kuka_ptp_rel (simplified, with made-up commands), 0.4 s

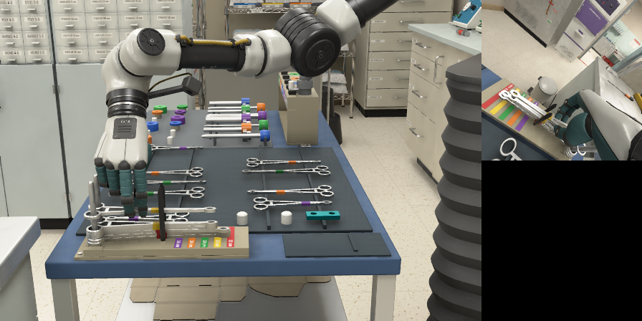R joints 46 33 47 54 -78 -61, 566 -463 72, 0 0 -100, 79 61 0, 8, tips 14 35 124, 23 57 125, 6 59 124, -10 43 56, -22 42 51. Torso joints 425. Base. Camera 1182 181 426, -77 -56 -31, -58 81 -1

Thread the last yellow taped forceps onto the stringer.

PTP_REL {A1 0.82, A2 -0.50, A3 -3.31, A4 -0.14, A5 1.58, A6 -2.16}
GRIP(0.0)
